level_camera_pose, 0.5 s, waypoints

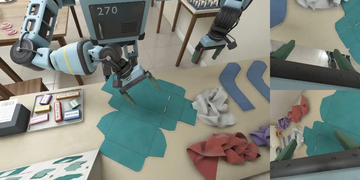R 53 461 311, 61 71 -35, -79 59 -18, 110. L 368 467 555, 0 100 0, -97 0 -23, 110. Base. Camera 627, 2 80 60, 100 -2 0
R513615328561571465421559482110 L592617389500600500403500477110 B500500500

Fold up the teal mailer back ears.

R492624342525596486408528528110
